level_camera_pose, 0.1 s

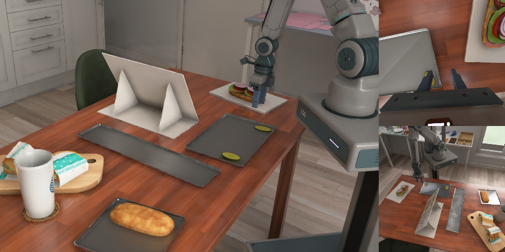R 298 636 1486, -1 100 0, 58 1 82, 45. Base. Camera 717, 2 45 89, 100 -5 0
R575659621499600500558501582045 B500500500

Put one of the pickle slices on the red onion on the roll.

R577664611499600499546501589045
